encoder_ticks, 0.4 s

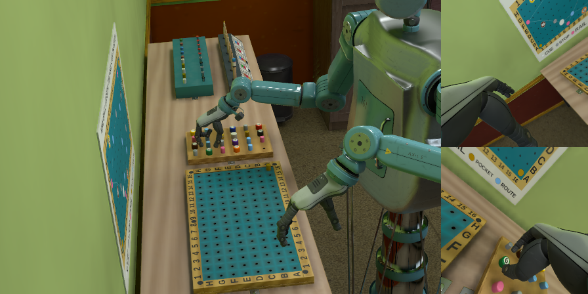R joints 3 28 21 87 26 -57 0, 439 -524 62, 6 -2 -100, 94 -33 6, 19, tips 15 24 124, 15 71 125, 6 43 74. L joints 88 84 -80 129 66 -69 50, 416 344 328, 0 0 -100, -100 0 0, 96, tips 15 12 123, 21 -106 124, 4 -106 125. Torso joints 439. Base. Camera 815 1382 1189, -18 -84 -51, -97 25 -6
2083,2371,2283,3039,2349,1401,2046,19,15,24,124,15,71,125,6,43,74,3053,3001,1134,3519,2795,1261,2615,96,15,12,123,21,-106,124,4,-106,125,439,0,0,2048

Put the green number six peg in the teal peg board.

2087,2363,2275,2999,2349,1440,2033,10,15,30,124,15,63,126,6,43,74,3053,3001,1134,3520,2795,1261,2615,96,15,12,123,21,-106,124,4,-106,125,439,0,0,2048
